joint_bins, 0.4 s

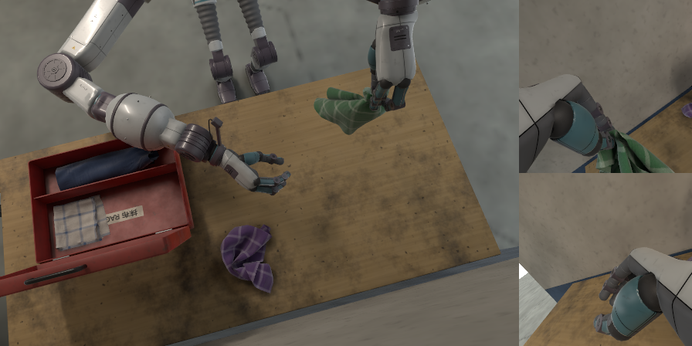R joints 117 54 -83 103 83 -18 72, 854 -64 974, 5 90 -43, 100 -1 9, 26, tips 22 35 154, 30 81 155, 6 81 154. L joints 138 30 -52 81 61 -95 31, 877 131 1309, 20 -3 -98, -96 17 -21, 0, tips 21 -47 154, 30 -64 155, 5 -62 154. Torso joints 279. Base. Camera 1165 -186 2020, -29 6 -96, 30 95 -4

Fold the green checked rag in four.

127 127 127 124 137 129 119 56 128 128 128 128 128 128 128 128 128 128 126 126 124 127 130 127 0 128 128 128 128 128 128 128 128 128 128 128 128 128
